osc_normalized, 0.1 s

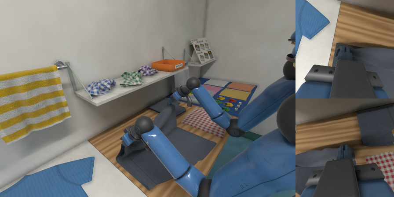R 638 -165 993, 71 0 -71, -1 -100 0, 4. L 641 230 921, 66 0 -75, 0 -100 0, 3. Base. Camera 158 544 1408, 63 -66 -41, -74 -67 -6

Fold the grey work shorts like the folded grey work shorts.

[-0.009, 0.001, 0.020, 0.005, -0.034, 0.000, 0.94, -0.007, 0.003, 0.008, 0.004, -0.034, 0.000, 0.87, 0.000, 0.000, 0.000]
